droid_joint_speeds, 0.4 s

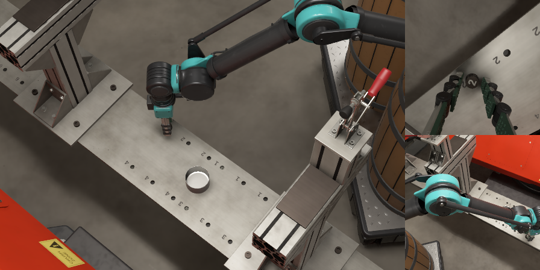R joints 95 69 132 0 90 1, 137 -850 40, 0 0 -100, 99 -10 0, 36. Camera 1118 -776 1825, -46 1 -89, 10 99 -4

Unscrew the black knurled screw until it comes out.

[0.00, 0.00, -0.01, 0.00, 0.00, 2.10, 0.69]
